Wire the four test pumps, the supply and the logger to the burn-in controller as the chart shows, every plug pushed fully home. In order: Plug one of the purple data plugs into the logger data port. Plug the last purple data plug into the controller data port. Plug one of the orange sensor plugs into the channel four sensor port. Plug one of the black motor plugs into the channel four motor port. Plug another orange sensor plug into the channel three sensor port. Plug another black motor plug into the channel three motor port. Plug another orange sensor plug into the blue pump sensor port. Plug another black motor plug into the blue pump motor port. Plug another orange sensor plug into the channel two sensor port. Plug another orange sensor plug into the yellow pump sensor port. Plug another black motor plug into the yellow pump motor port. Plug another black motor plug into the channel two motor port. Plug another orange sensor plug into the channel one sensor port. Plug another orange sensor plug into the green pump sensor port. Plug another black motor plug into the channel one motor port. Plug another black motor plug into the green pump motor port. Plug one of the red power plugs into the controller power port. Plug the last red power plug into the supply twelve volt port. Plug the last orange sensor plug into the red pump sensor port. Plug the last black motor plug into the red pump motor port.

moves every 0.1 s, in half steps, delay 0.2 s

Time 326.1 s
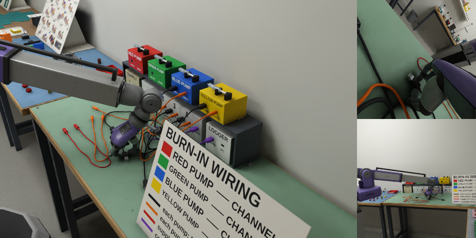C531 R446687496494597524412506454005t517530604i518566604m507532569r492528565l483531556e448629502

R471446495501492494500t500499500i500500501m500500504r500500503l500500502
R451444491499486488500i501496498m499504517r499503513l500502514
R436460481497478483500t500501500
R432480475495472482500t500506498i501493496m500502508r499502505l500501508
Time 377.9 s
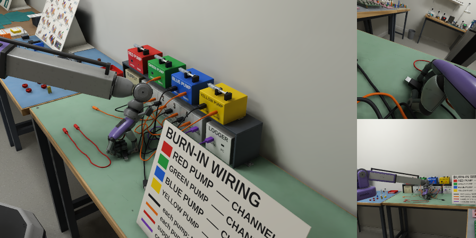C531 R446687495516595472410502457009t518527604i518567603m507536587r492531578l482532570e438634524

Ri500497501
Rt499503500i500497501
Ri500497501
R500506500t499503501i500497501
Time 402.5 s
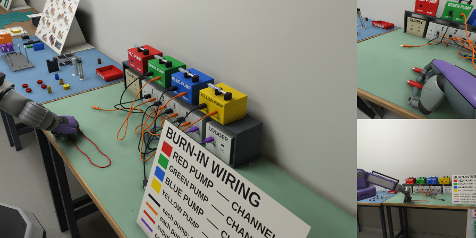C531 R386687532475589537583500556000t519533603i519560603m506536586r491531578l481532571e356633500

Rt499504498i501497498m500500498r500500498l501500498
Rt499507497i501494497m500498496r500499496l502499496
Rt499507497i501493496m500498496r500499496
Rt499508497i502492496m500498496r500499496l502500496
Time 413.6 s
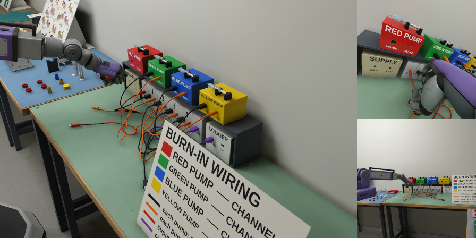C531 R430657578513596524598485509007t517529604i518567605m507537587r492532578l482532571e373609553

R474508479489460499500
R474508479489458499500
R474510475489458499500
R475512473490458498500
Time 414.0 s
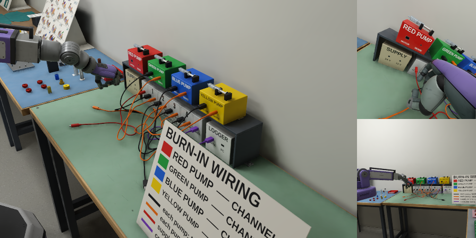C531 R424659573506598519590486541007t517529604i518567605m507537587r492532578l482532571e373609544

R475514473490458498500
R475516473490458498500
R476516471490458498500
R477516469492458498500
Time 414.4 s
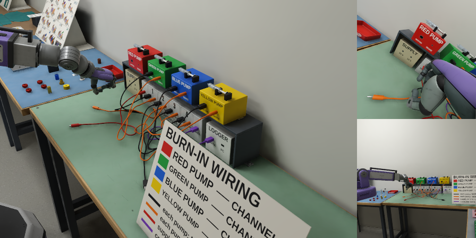C531 R420662569503599514577488563007t517529604i518567605m507537587r492532578l482532571e374610538

R477516469494458499500
R477516469494458499500
R479514470494458499500
R479512470496460500500
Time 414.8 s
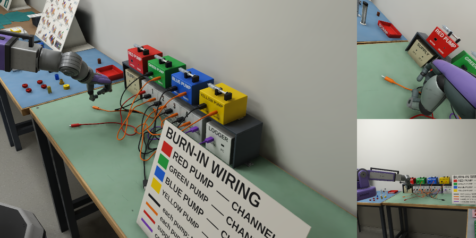C531 R415665563501600510556491583007t517529604i518567605m507537587r492532578l482532571e377612532

R481512469497460503500
R481510469497458505500
R483508470497458505500
R482506472497458507500
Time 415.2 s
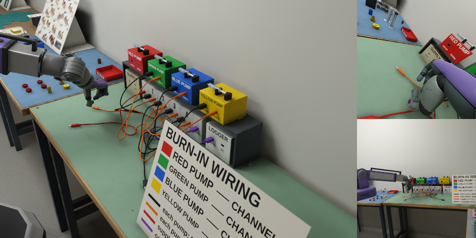C531 R411668557499600507530494595007t517529604i518567605m507537587r492532578l482532571e381613526

R484504473496458509500
R486502474498458510500
R486500474497460512500
R488500474495460511500
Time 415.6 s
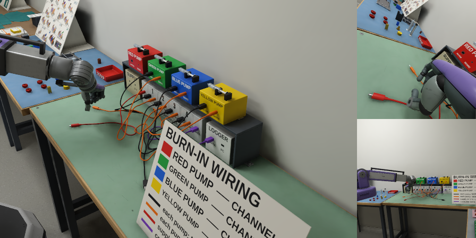C531 R407669551493600504501496600007t517529604i518567605m507537587r492532578l482532571e389615522

R488504474492460512500
R487508476492462512500
R490512480494468513500
R493518486496476509500
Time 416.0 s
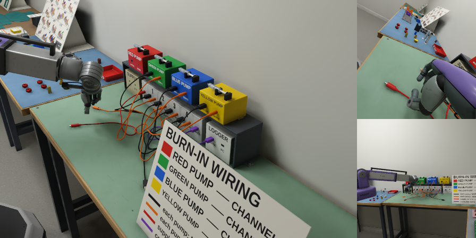C531 R404670546486599498474499597007t517529604i518567605m507537587r492532578l482532571e397615521

R495518491497484505500
hold
hold
hold
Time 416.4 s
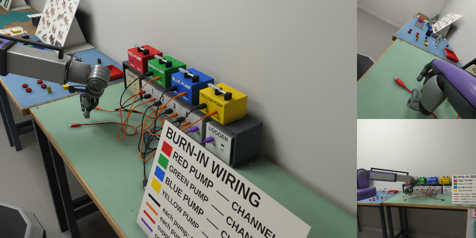C531 R403674544481598493460499592007t517529604i518567605m507537587r492532578l482532571e402619523

R487510499496500505500
R477522498493498510500
R463536498492498518500
R457542498490498522500
R463546498492498518500
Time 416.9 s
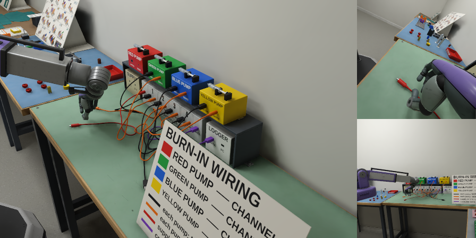C531 R401676543478597490459500591007t517529604i518567605m507537587r492532578l482532571e402621524

R477544498495498511500
R489536499497498505500
R496528500
R498516499
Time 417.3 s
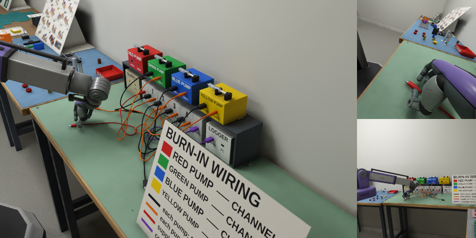C531 R394685543467593484458500591007t517529604i518567605m507537587r492532578l482532571e401631526

hold
Rt500503501i500498501
Rt500504501i500497501
hold
Rt500504501i500496501
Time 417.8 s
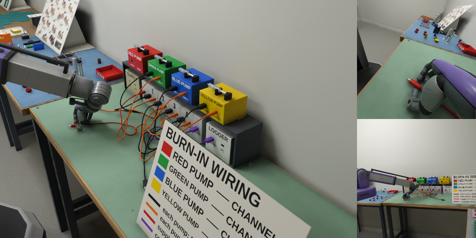C531 R393687543466593484457500590006t518530603i518565604m507537587r492532578l482532571e402634527

hold
Ri500496500
Rt499503501i500496500
Rt499503501i500496500
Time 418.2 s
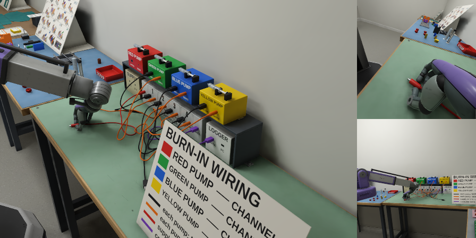C531 R393687543466593484457500590002t518532604i519562604m507537587r492532578l482532571e402634527

Ri500499500
Rt499501500i500499500m500500499l501500500
Rt500504498i501496498m500498496r500499496l501500497
Rt500507497i502492496m500498496l502499496
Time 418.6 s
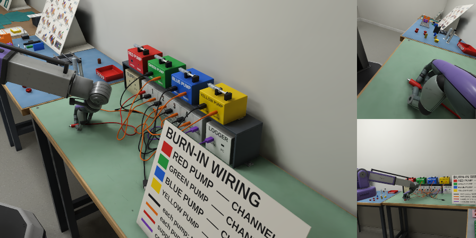C531 R393687543466593484457501590000t519534603i519559604m507537587r492532578l482532571e402634526

Rm500498496r500499496
Rt499507497i501492496m500498496r500499496l502499496
Rt499507498m500498496r500499496l501499496
Rm500499496r500499496l501499496
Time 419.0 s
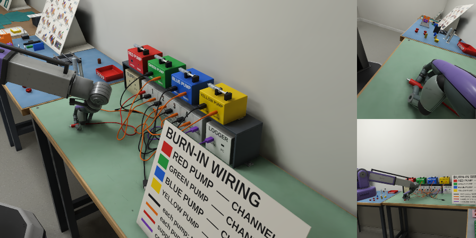C531 R393688543466593484457500590000t519536602i520558603m507534582r492531574l483531566e402634526

Rm500499496r500499496l501500496
Rm500499496r500499496l501500497
Rm500499496r500499496l501500497
R498502499501500498500m500499496r500499496
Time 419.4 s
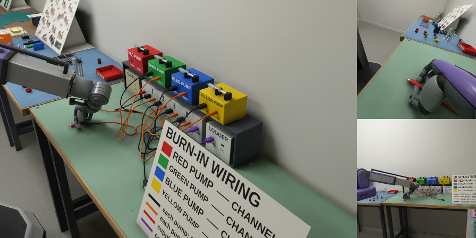C531 R393688543466593484457500590000t519537603i519558603m507533577r492529570l483530561e402634526

R499488502503504493500
R498472504507508485500m500500497r500500496l500501499
R498464510508518484500t500505497
R498466519506530483500t500502498i501495497m500501498l500501499
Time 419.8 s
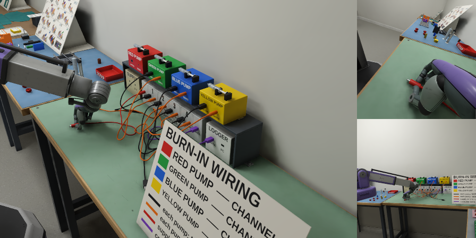C531 R394686543469594485459501591000t518537603i519559603m507532573r492528566l484530558e401633526

R500472524505538485500i501496498l500500501
R500474524504540486500i501495498r499501499
R500476524503540488500t501503498i501494497l501500501
R502478525502540490500i501493496
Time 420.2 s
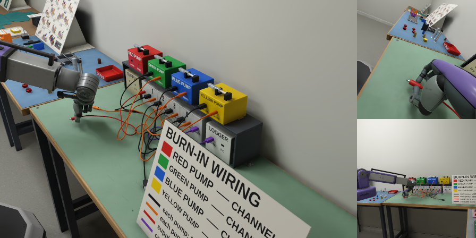C531 R394680547477597494478501598000t518537604i519559604m507533571r492529564l483531557e392625524

R504480529502540492500t501505497i502492496r500500498
R506482529501542494500t500504497i501493496m500500499
R508484530502542496500t500505497i501493496
R510486531503542499500t501506496i501492495
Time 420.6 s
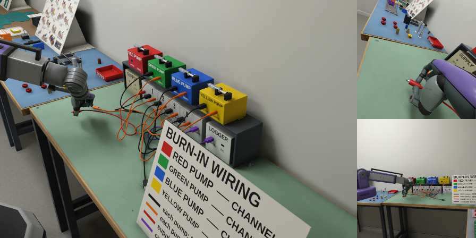C531 R395676553482598501506500600000t518536604i520559604m507533570r492529564l483531557e383621524

R513486533503542499500t501507496i502491495
R514488531503540499500
R514488531504540502500
R514490531505542503500
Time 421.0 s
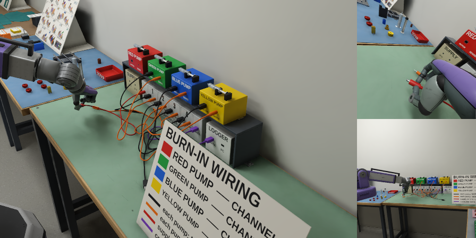C531 R397674560484598507534499594000t518536604i519558604m507533570r492529564l483531557e376618527

R514490531505542503500t501506496i501493496
R514490531504542500500t501507495i501492495
R514492531504542500500t501507496
R515492529504542500500
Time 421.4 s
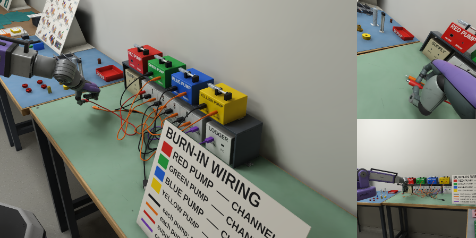C531 R401672567485598515562498578000t518537604i520558604m507533570r492529564l483531557e370616533

R515494529506542501500t501505497i501493496
R515494529506542501500t501503498i501496498
R514496526506540501500i501495497
R514496526506540501500t500505497i501493496
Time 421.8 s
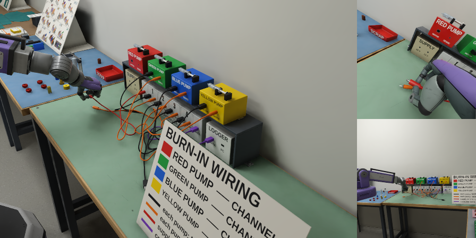C531 R404671573489597521580496560000t518536604i519558604m507533570r492529564l483531557e366616538

R516496527505542498500
R516496527505542498500
R517496525505542498500
R517498525507542499500t502506496i502492495
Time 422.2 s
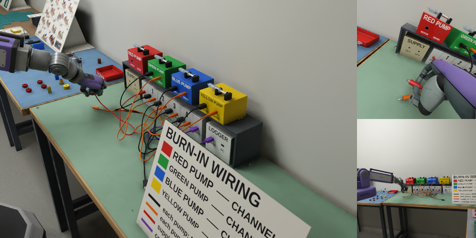C531 R407670579496596527594495535000t518537604i519559604m507533570r492529564l483531557e362616545

R517498525507542499500t502507496i502491495
R517500525505542498500t501508496i502490495
R520500524506542496500
R522500524506542496500
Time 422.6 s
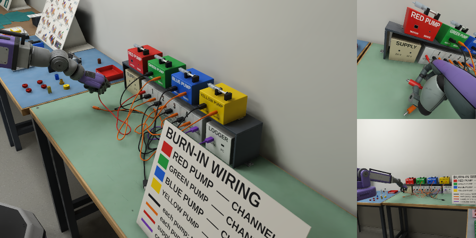C531 R411670584504595531600493507000t519536604i520558604m507533570r492529564l483531557e359617554

R523500522506542496500
R524500520507542494500
R527502519505542494500
R529504518505542494500
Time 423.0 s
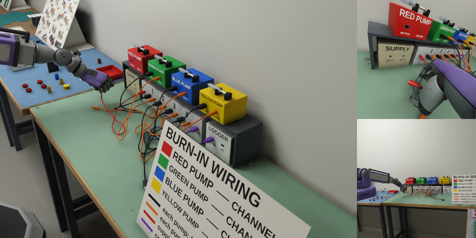C531 R416670589515594532597491479000t518536604i520558604m507533570r492529564l483531557e359619564

R533506515506542492500i501492495
R533506515506542492500t502507496
R533506515503542493500t501506496i500493496
R534508516503542493500t501505497i500494497
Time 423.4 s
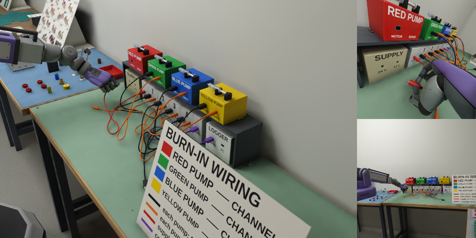C531 R422672593528591529587488452000t518536604i520558604m507533570r492529564l483531557e362622575

R539508516503540493500t501504498i500496498m500500501
R542508515503538495500t501505497i501495497
R540506514501532498500t501504498i501495497r500500499
R533506511500522500500m500500502l501500502
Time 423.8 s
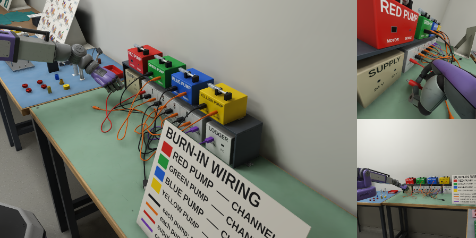C531 R430673596540589521569486429000t519536604i519559605m507533570r492529564l483531557e368625587

R520502505500512500500
Rr499501500
R499498497
hold
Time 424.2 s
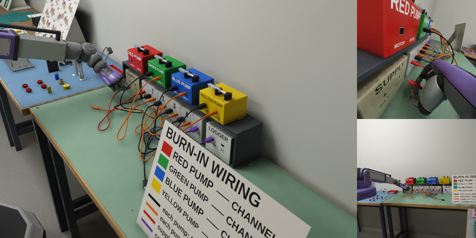C531 R436674598543589516559486420000t519536604i519558604m507532572r492529565l483531558e376627596

hold
R507498503500494500500t501505497r500500498
R514496509500488500500i501494497m500500499
R519496511500488500500l501500500
R515496509501490498500m500500498r500500498
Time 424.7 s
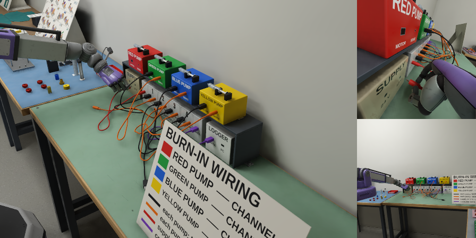C531 R437674599542589517562486423000t519536604i519558604m507532572r492529565l483531558e377627596

R514498509l500500499
R509498504
hold
hold
